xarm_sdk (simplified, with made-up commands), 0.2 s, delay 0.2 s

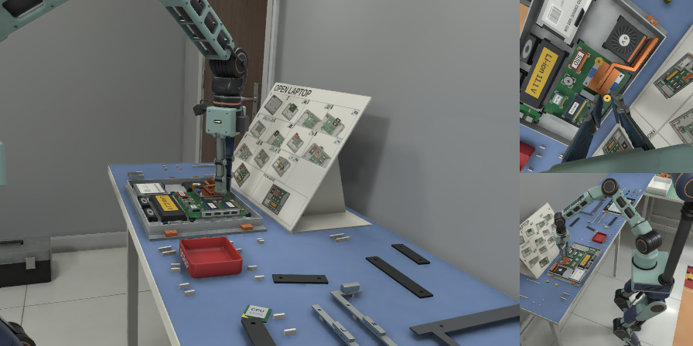R 552 -139 44, 1 0 -100, 87 50 1, 20. Base. Camera -89 -987 329, 65 73 -23, 76 -65 7
arm.set_servo_cartesian([552.1, -139.1, 43.5, 179.6, 0.1, 120.0])
arm.set_gripper_position(123)
base.move(0.0, 0.0, 0.0)

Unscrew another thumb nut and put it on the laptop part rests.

arm.set_servo_cartesian([552.4, -138.4, 43.7, 179.6, 0.1, 72.8])
base.move(-0.1, -0.1, 0.0)
